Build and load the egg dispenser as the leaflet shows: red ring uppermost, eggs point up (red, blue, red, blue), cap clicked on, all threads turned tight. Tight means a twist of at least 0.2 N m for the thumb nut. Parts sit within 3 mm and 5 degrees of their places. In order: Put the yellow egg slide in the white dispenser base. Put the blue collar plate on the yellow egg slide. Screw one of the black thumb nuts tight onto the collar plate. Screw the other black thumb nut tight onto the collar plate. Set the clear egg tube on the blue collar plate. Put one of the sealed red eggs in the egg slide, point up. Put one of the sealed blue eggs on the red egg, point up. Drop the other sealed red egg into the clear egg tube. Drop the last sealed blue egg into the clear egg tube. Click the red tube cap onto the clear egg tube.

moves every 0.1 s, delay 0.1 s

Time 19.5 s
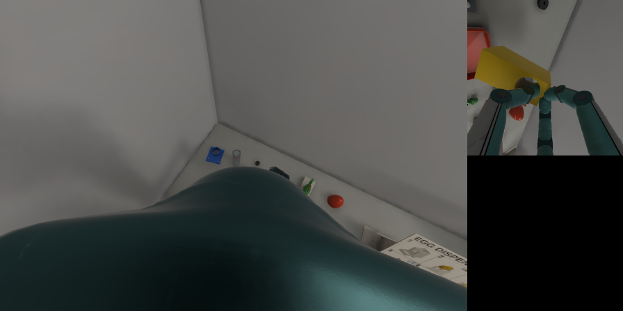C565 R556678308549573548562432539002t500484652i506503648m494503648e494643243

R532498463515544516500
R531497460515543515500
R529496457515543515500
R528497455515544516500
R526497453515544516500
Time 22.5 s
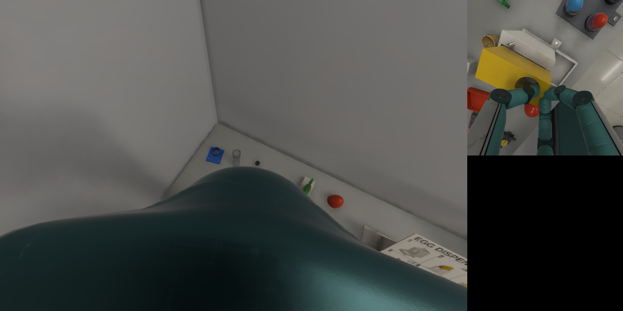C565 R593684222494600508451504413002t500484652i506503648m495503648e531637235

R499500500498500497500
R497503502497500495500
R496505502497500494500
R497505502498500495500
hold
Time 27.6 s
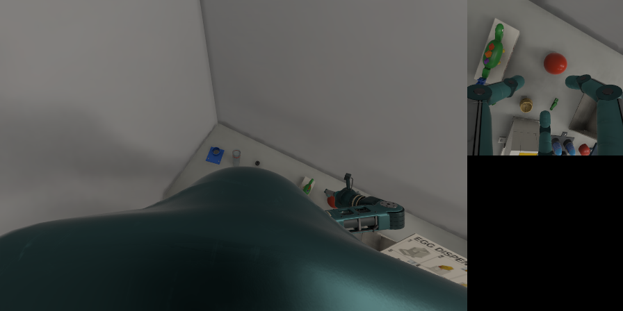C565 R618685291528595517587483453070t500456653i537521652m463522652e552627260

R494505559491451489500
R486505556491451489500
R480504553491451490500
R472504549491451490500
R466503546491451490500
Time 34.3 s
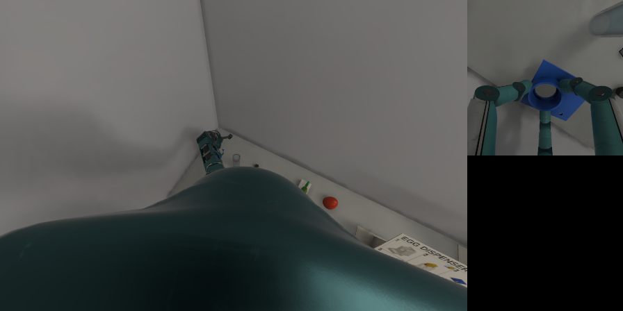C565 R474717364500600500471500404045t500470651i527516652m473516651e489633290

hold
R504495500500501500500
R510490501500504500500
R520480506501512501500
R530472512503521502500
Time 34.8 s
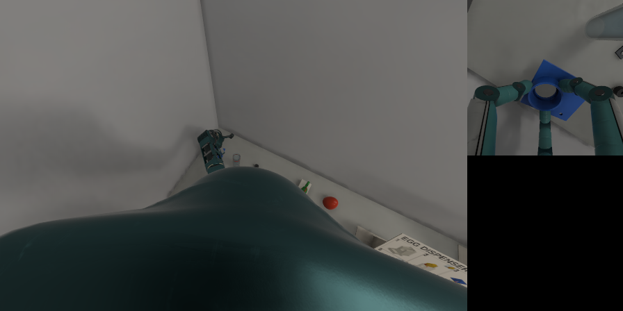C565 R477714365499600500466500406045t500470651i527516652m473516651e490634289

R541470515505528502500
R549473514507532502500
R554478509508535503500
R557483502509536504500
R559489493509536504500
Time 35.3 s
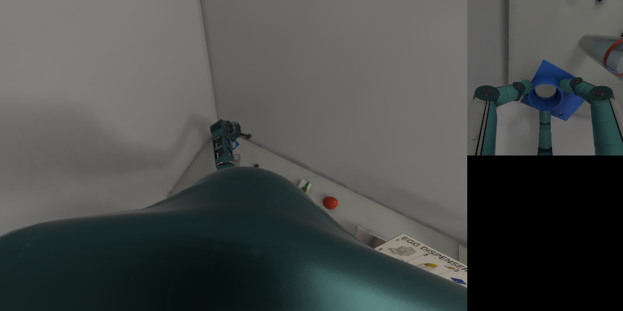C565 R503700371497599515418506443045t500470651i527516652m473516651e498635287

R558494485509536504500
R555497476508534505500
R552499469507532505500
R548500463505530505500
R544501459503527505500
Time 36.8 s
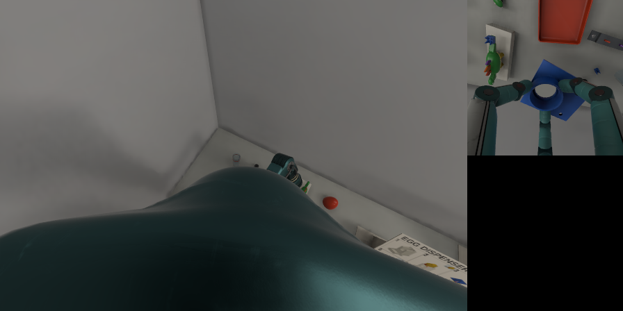C565 R566695305508598519434491574045t500470652i527516652m473516651e507643256

R529493447495523503500
R530493448495523503500
R531493449495523503500
R532494449495524504500
R533495449496526504500
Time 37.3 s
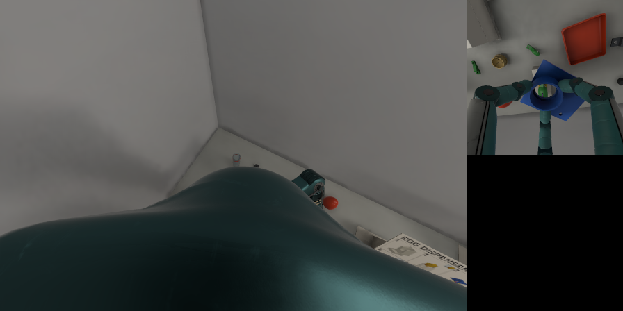C565 R580691280508599510467494594045t500470652i527516651m473516651e512643257

R534496448496526503500
R533498448496526503500
R533500448497527503500
R531502447498528504500
R529505447498527504500
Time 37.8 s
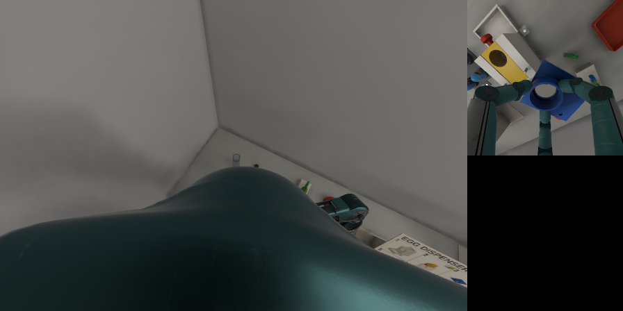C565 R598691249503600502520498598045t500470652i527516651m473516651e534637256

R523508450499524503500
R517511455499521502500
R510511468499514501500
R505509482499507500500
R501505493
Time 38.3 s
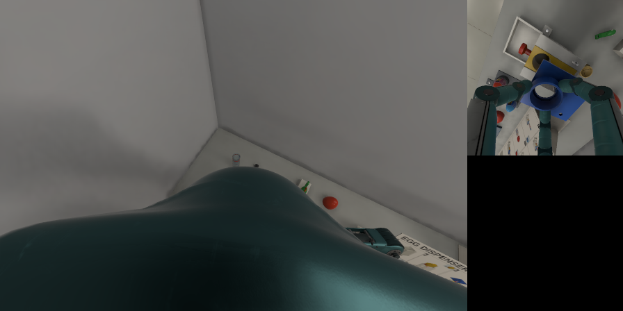C564 R605696230499600501549500587045t500470652i527516651m473516651e548631249

hold
hold
hold
R497500500
R492500500
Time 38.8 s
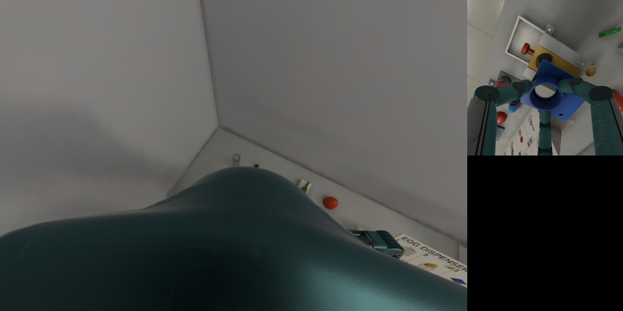C565 R605697229500600500550500587045t500470652i527516651m473516651e549630248

R485500500
R480501500
R480502500
R485503500
R492504500
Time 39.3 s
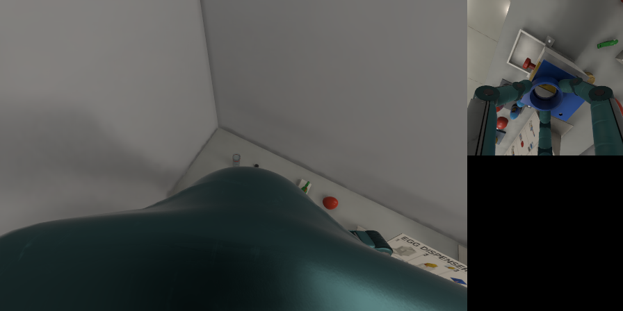C565 R597697229500600500550500587045t500470652i527516651m473516651e540635248

R497506500
R500509500
R500510500
R500509500
R500508500
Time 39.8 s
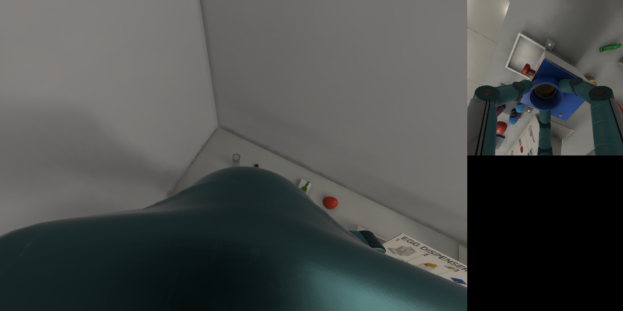C565 R596702229500600500550500587045t500470652i527516651m473516651e540635248

R500506500
R500504500
R500502500
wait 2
Rt500511497i486492495m514492495
Rt500500499i499500500m501500500
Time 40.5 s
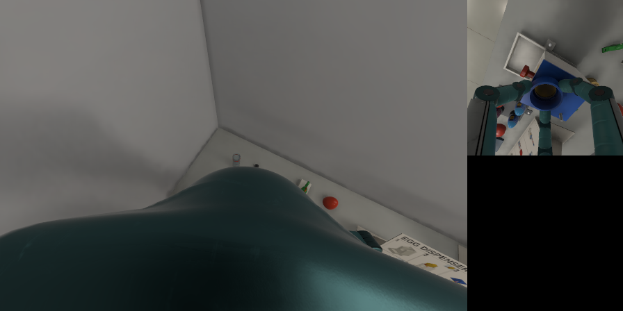C565 R596704229500600500550500587048t500468652i528516652m472516652e540635248

Rt500499500i501500500m499500500
Rt500499500i501501500m499501500
Rt500499500i501501500m499501500
Rt500498500i502501500m498501500
Rt500494500i505503500m495503500
Ri504502500
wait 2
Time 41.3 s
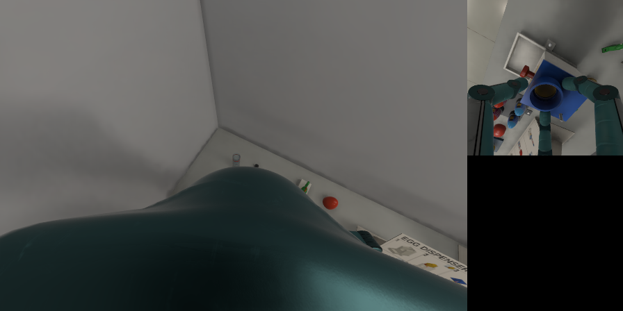C565 R596704229500600500550500587061t500461652i533519652m466520652e540635248

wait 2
R500498500
R500495500
R500489500
R500482500
R498480510500492498500t500505500i496498500m504498500
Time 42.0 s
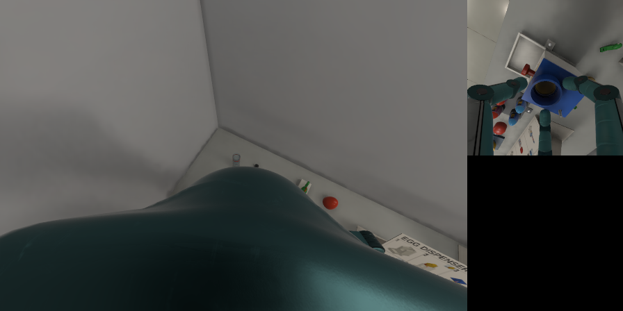C565 R596699229500600500550500587061t500461652i534519652m466520652e539635248

R495483527500478495500t500510500m509495500
R489490543500468494500t500504500i496498500
R483498552500464494500t500504500i496498500m503498500
R479504556500464494500t500502500i496498500m502499500
R477506557500465495500i496498500
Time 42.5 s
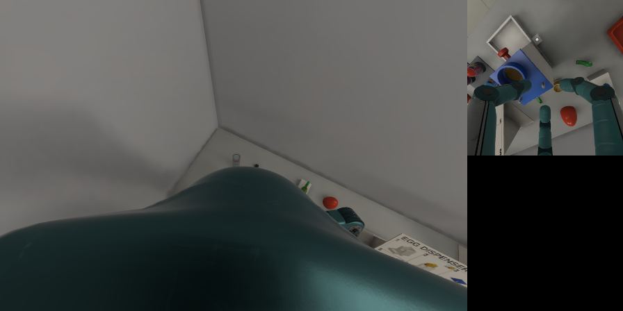C565 R590695250509600502499498600046t500469652i528516652m473515652e520642254

R475506556500465496500t500504499i494497498m507496498
R474506555500465496500t500501500i499499500m501500500
R474506555500465496500t500504499i495497499m505497499
R473506555500464497500t500509497i489493496m510494496
R472507554500463497500t500498501i501501501m498501501
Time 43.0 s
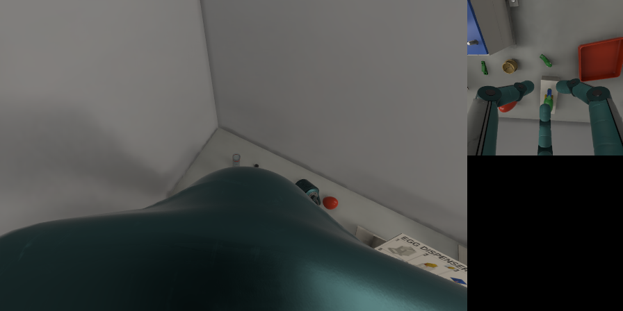C565 R577698279513599507440502580031t500475651i520512650m480512650e505644252

R470508554499462497500
R470508553498461497500t500494502
R470509553497461498500
R469511553497461499500
R468512553496461500500
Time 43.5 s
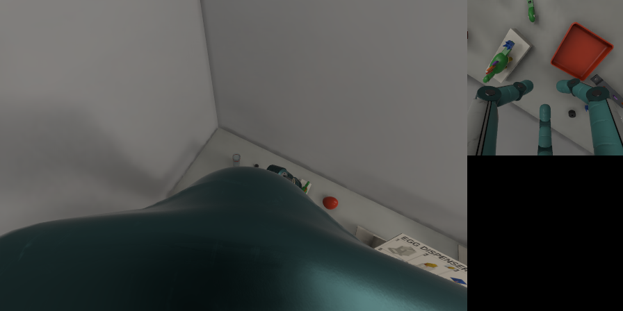C565 R561702307511599510403509522041t500471652i525514652m475514652e502644250

R468513552496462500500
R468514552495462501500
R467517550495463502500
R467520549495464503500
R468523544495467503500
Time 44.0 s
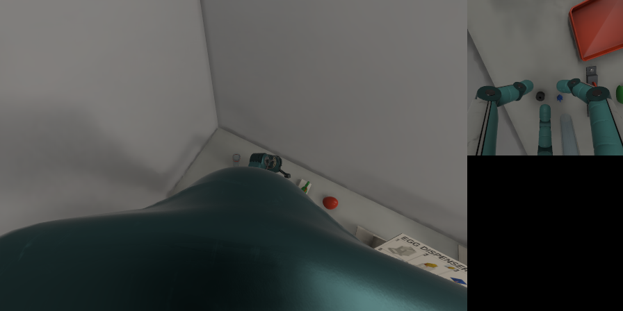C565 R545709330505600505408507461041t500471652i525514652m475514652e505644257

R471527539495469503500
R479526528497477503500
R488521515499487502500
R495514505501494502500
R499506501501498501500
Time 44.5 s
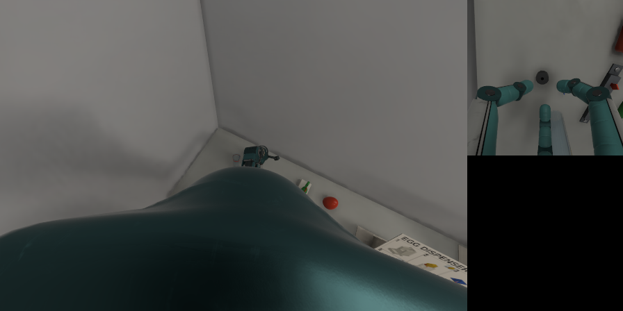C565 R534722344501600500431500427041t500471652i525514652m475514652e508641271

hold
R500500500
hold
hold
R502505501500501500500
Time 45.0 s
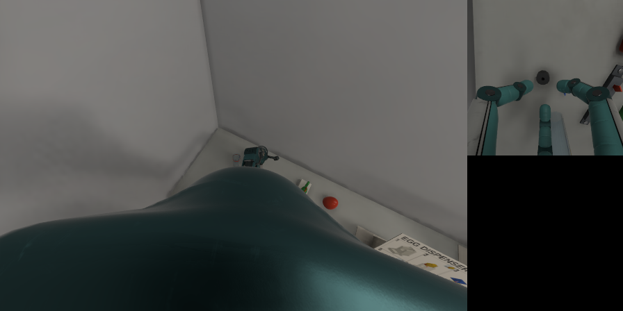C565 R534722345500600500431500427041t500471652i525514652m475514652e508641272

R505511501500502500500
R505516502
R503520502t500502500i498499500m502499500
R502520501t500508500i493496500m507496500
R501518501t500511500i490494500m510494500
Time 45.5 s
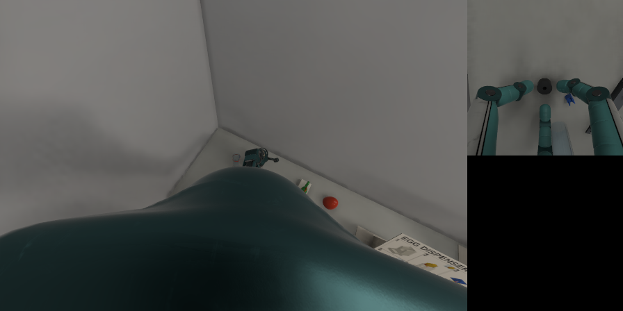C565 R536731345500600500430500428036t500474652i523513652m477513652e509639278

R500513500t500504500i498499500m502499500
R499508500t500506498i491495497m508495497
R499504499t500513494i483490491m517490491
R500502500t500520490i474485484m525485484
Rt500520490i475486484
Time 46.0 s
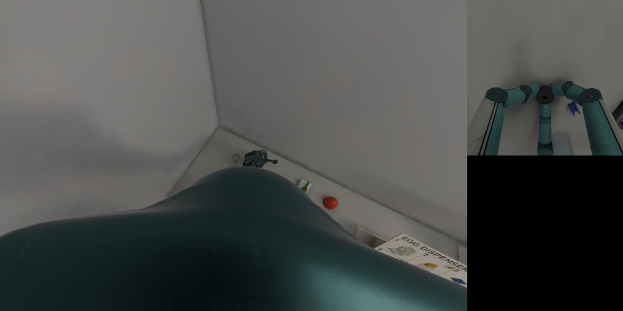C565 R536735345500600500430500428020t500481651i516509651m484509651e510638282

hold
Rm524486485
hold
R500500500
R500497500
R501493500500501500500
R502483499
R505473496500502500500
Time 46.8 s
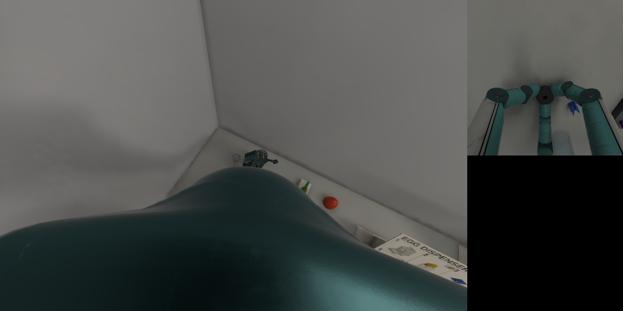C565 R536733345500600500430500429020t500482651i516509651m484509651e510639278

R515465487501504499500
R526462478503507498500
R534464470504510497500
R537469465504512496500
R539473461504513495500
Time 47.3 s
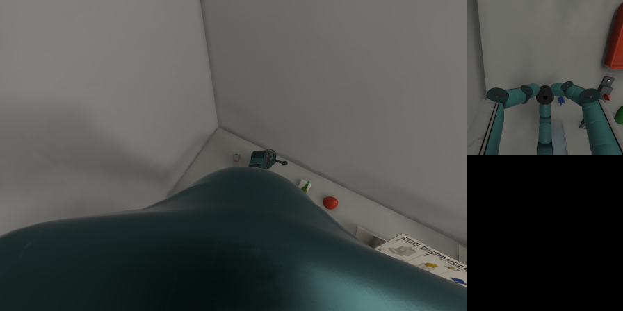C565 R548715336504600505422506438020t500482651i516509651m484509651e507643261

R539476459504514495500
R538480458504514496500
R537483456503515496500
R537485454503516496500
R537487453503516497500
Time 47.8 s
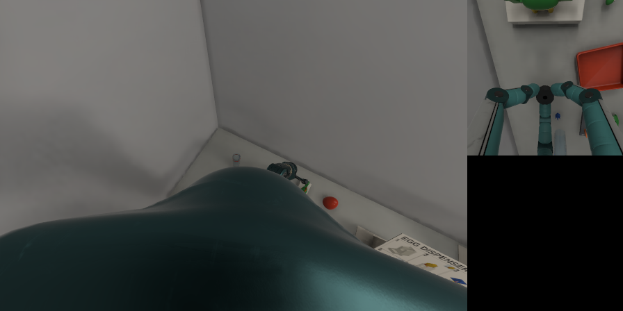C565 R567703314512599510410516460020t500482651i516509651m484509651e502644250

R536489452502517498500
R535491451501517499500
R533492450500517500500
R533492449499517501500
R532492448499517502500
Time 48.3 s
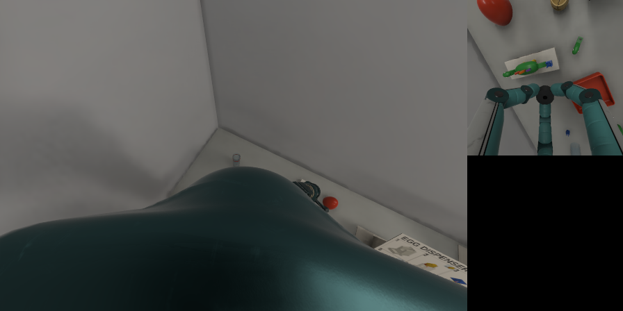C565 R585698289516598510402517489020t500482651i516509651m484509651e501644250

R531492447498516504500
R529492447498515505500
R528492446498515506500
R527493445498514506500
R526494446497514507500
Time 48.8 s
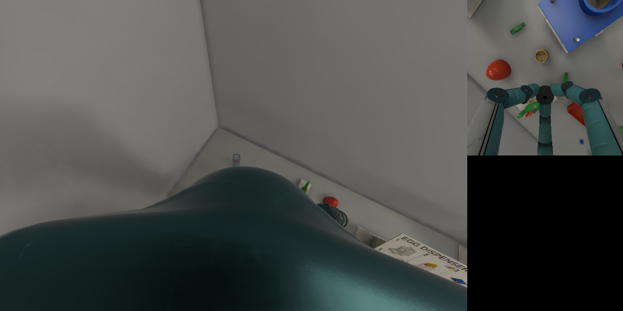C565 R600694261510599504402509516020t500482651i516509651m484509651e514643252

R522498449497512507500
R517501455498510506500
R510506469498507504500
R505508484
R502507494499501500500
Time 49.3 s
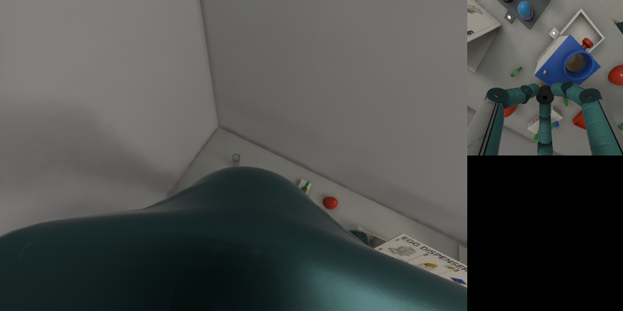C564 R609695239500600501406499533020t500482651i516509651m484509651e526640249

hold
hold
hold
R500502499
R500505497
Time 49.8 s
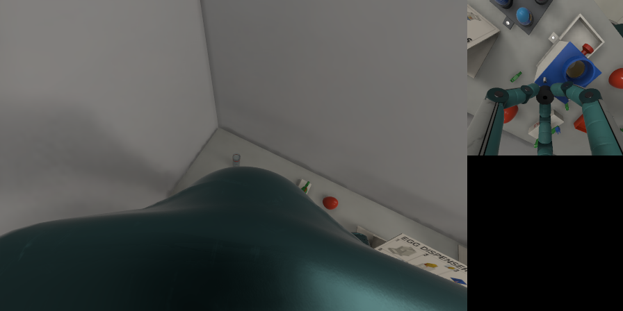C565 R609696238500600500406500533020t500482651i516509651m484509651e527640249

R500507496
R500507497
R500506499
R500504500
R500502500
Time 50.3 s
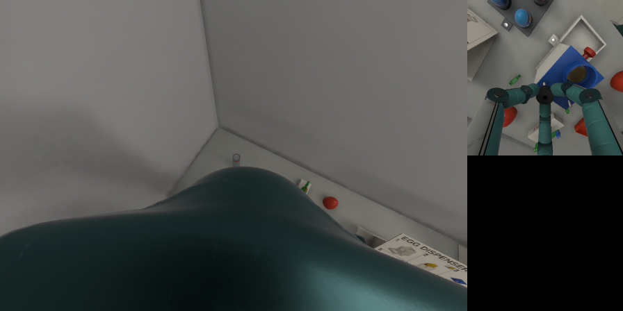C565 R609699237500600500406500533020t500482651i516509651m484509651e527640249

hold
hold
R500502500
R500504500
R501505500
R501504500
